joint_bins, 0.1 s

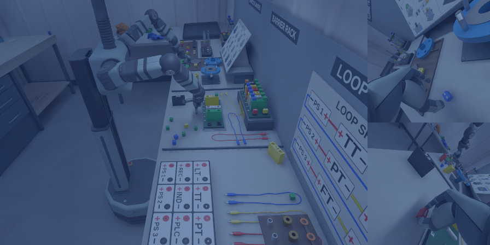R joints 107 17 29 91 -5 -20 -90, 488 -56 29, 0 0 -100, 8 100 0, 11, tips 13 21 105, 13 53 105, 5 36 61, -8 34 54. L joints 130 36 -11 94 17 9 4, 504 520 80, 0 0 -100, -69 -72 0, 33, tips 13 -8 104, 12 -70 105, 5 -37 62, -8 -34 55. Torso joints 787. Base. Camera 341 -1212 796, 4 80 -59, 99 -10 -7

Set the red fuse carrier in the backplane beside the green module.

131 129 128 130 129 127 129 0 128 129 127 128 127 128 128 128 127 128 128 127 128 128 128 128 128 128 128 105 128 128 128 128 128 128 128 128 128 128 128 128 128 128 128 128
